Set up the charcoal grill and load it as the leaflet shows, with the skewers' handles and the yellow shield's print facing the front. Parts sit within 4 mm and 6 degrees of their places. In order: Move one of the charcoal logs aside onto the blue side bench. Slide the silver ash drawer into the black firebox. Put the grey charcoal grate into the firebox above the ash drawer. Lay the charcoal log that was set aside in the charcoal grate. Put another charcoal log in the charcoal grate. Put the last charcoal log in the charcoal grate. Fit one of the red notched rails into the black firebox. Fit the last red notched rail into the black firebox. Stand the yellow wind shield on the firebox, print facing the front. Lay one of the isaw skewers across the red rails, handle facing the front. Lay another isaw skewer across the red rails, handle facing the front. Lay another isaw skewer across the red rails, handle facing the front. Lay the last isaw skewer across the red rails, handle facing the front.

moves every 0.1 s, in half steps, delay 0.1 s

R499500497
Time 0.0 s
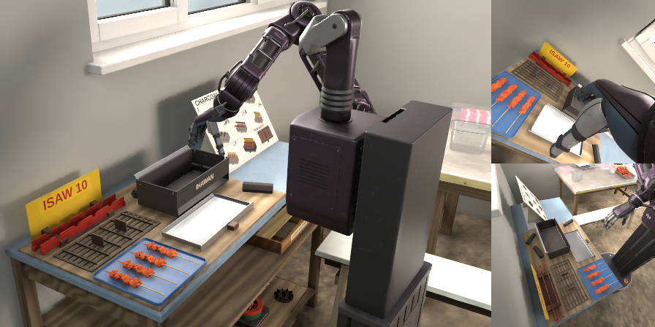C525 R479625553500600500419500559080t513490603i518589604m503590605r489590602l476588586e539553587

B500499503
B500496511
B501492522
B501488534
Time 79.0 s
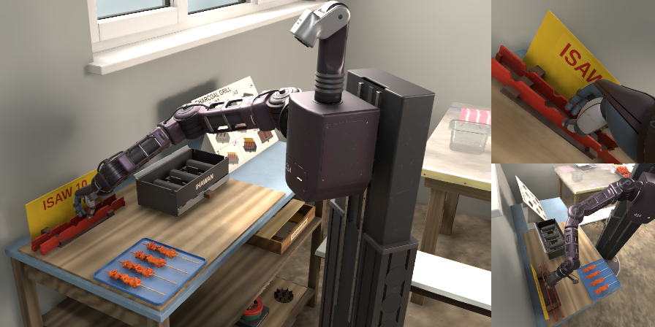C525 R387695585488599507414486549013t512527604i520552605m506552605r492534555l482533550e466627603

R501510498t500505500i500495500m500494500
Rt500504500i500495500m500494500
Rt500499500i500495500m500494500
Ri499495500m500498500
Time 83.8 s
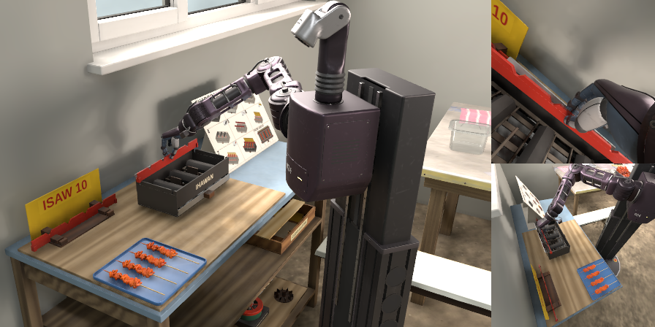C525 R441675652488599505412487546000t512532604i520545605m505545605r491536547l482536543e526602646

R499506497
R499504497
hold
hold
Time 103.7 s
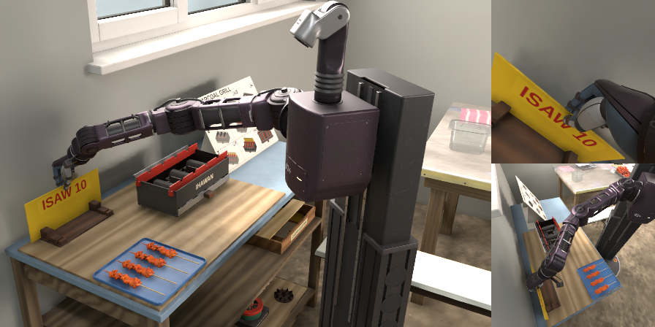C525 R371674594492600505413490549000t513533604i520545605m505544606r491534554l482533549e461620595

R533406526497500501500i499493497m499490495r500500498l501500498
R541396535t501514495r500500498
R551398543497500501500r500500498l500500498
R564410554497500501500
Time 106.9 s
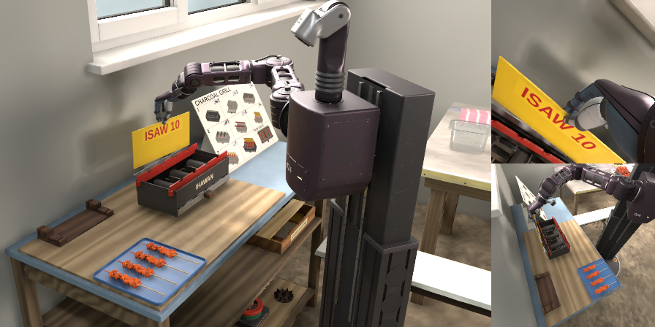C525 R437645656488599498414490551000t513533605i521544605m507543606r492535547l482535543e530601646

R503496503492490504500
R504496501494490504500
hold
R501496498
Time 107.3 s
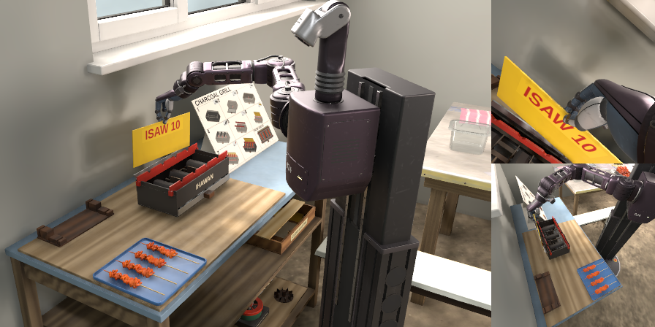C525 R437645656486599493412490546000t513533605i520545605m506543606r491536547l482535543e532601646

Rm499492495
hold
hold
R499496496500496500500
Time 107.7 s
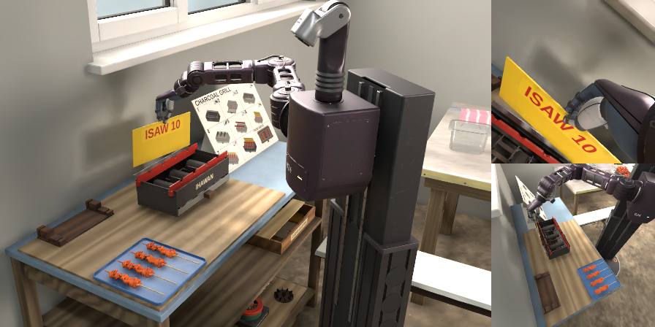C525 R437645656485599493411490545000t513533605i520545605m506543605r491536547l482535543e532601646

R500496494500492500500
R499496491500490500500
R499498491500490500500
hold
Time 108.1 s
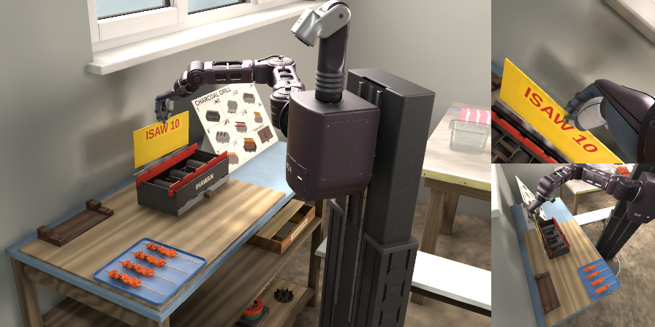C525 R437645656486599492409490541000t513533605i520545605m506543605r491536547l482535543e532601646

hold
hold
R501508498
R501518498
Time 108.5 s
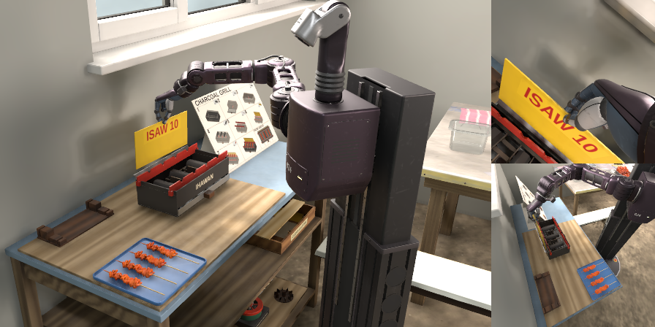C525 R437645655486599492408490539000t513533605i520545605m506543605r491536547l482535543e532601646

R503522499
R505516498
R505512498
R504510499
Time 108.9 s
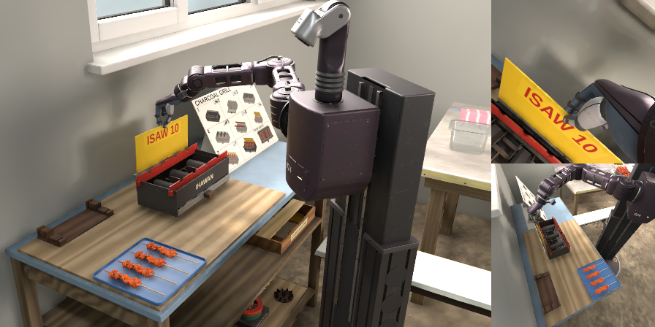C525 R437649656486599492408490539000t513533605i520545605m506543605r491536547l482535543e532601646

R504510501
R504510501
R502510501
R501510498
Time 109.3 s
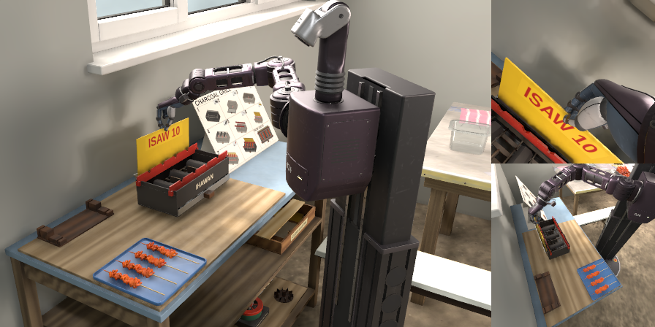C525 R438652656486599492408490539000t513533605i520545605m506543605r491536547l482535543e532602646

R501512496
R502514494
hold
hold
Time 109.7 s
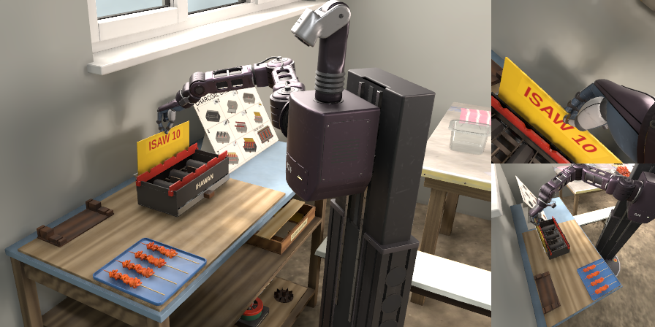C525 R438655656486599492408490539000t513533605i520545605m506543605r491536547l482535543e532602646

hold
R499510497501500498500
R499522497502500494500
R496530492505500493500
